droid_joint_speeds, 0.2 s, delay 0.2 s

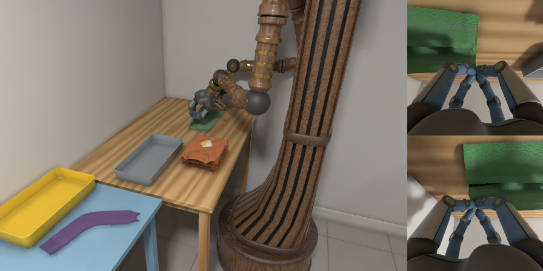R joints -36 -29 29 113 8 -56 -33, 493 -312 884, 52 0 -86, 61 70 37, 10, tips 0 -16 176, 15 -2 175, -2 14 175, -12 1 175. L joints -87 -11 33 103 -20 -75 12, 492 -39 890, 52 0 -85, -60 71 -37, 2, tips 0 12 174, 10 1 174, 0 -10 173, -11 0 175. Torso joints 620. Base. Camera -57 1404 1580, 28 -84 -47, -94 -33 2

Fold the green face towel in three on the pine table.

[-0.01, -0.03, 0.00, 0.00, 0.03, 0.06, -0.02, 1.00, 0.000, 0.000, 0.000, -0.005, 0.000, 0.000, 0.001, -0.005, 0.001, 0.000, 0.000, 0.000, 0.00, -0.01, -0.01, 0.01, 0.00, -0.01, 0.01, 1.00, 0.000, 0.000, 0.000, 0.000, 0.000, 0.000, 0.000, 0.000, 0.000, 0.000, 0.000, 0.000, 0.000, 0.000, 0.000, 0.00]
